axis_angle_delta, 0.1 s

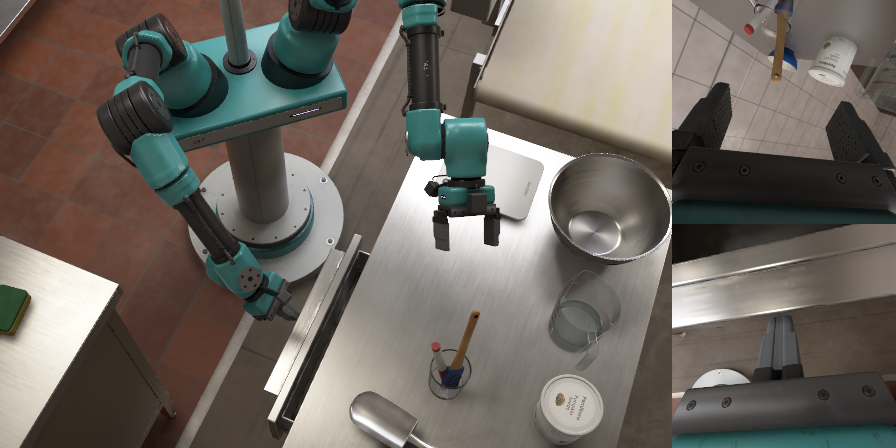R 701 -84 113, 46 53 -71, 75 -66 0, 0. L 794 252 425, 78 -23 -58, 7 96 -28, 94. Camera 1382 -202 1774, -46 15 -88, 32 95 0

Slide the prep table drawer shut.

right position: 1.6 2.0 -0.1; rotation: 0.19 -0.41 0.89 0.2
left position: 0.0 0.1 0.0
